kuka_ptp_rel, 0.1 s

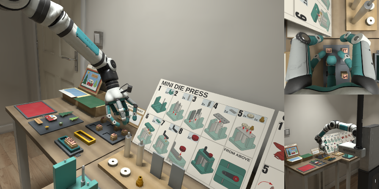R joints 3 75 54 -40 57 -105, 750 -175 76, -1 -54 -84, -59 68 -43, 48, tips 0 -49 146, 47 -15 147, 16 21 147, 12 -17 93, -25 -8 147. Torso joints 788. Base. Camera 249 -661 425, 74 60 -30, 65 -75 11

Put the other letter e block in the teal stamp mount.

PTP_REL {A1 0.04, A2 1.05, A3 -1.46, A4 0.15, A5 0.29, A6 -0.33}
